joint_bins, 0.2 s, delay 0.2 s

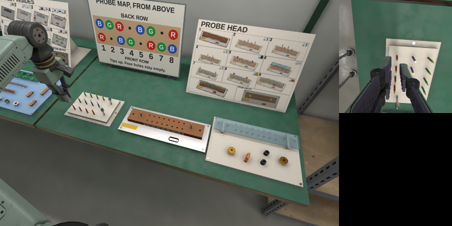R joints -84 101 85 78 80 97 91, 651 408 100, 0 -1 -100, 100 6 0, 14. Torso joints 585. Base. Camera 280 -122 621, 60 20 -77, 30 -95 -1

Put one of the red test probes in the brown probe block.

128 128 128 128 128 128 128 30 128 128 128 128
